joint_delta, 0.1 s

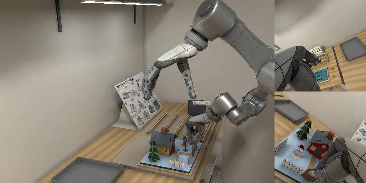R joints 13 30 -53 122 -14 -95 78, 496 -169 899, 9 -3 -100, 94 -33 9, 0, tips 17 41 134, 18 56 135, 7 47 72, -11 45 64. L joints 56 66 -35 133 61 -96 68, 589 252 1248, 0 0 -100, -100 0 0, 104, tips 9 10 133, 25 -112 135, 6 -113 135, -11 -113 131. Torso joints 850. Base. Camera 574 996 1465, 14 -95 -27, -99 -13 -3

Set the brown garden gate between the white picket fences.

R497500499498498504501500t501503500i500496499m500500501r500500501 B500500500
